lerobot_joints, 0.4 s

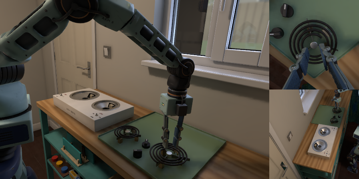R joints 52 53 40 84 -37 57 -79, 535 -262 95, -1 1 -100, 97 -25 -1, 29. Torso joints 438. Base. Camera 118 -687 470, 49 82 -30, 87 -50 4
{"j1.pos": 52.5, "j2.pos": 53.2, "j3.pos": 39.5, "j4.pos": 84.3, "j5.pos": -37.4, "j6.pos": 56.6, "j7.pos": -78.7, "grip.pos": 21, "t1.pos": 437.6, "forward.pos": 0.0, "left.pos": 0.0, "turn_left.pos": 0.0}

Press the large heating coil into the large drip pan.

{"j1.pos": 52.1, "j2.pos": 53.4, "j3.pos": 39.1, "j4.pos": 84.8, "j5.pos": -37.7, "j6.pos": 55.6, "j7.pos": -78.2, "grip.pos": 21, "t1.pos": 437.6, "forward.pos": 0.0, "left.pos": 0.0, "turn_left.pos": 0.0}
